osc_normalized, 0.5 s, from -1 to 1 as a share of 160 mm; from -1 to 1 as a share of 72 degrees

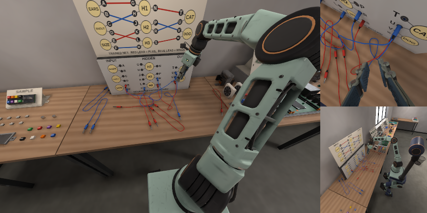R 593 -84 206, 22 22 -95, 71 -70 0, 26. Base. Head -7 47. Camera -2 125 592, 67 -9 -73, -13 -99 0

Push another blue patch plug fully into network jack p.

[-0.316, 0.039, -0.194, 0.019, -0.013, 0.595, 0.63, 0.000, 0.000, 0.000, 0.000, 0.000]
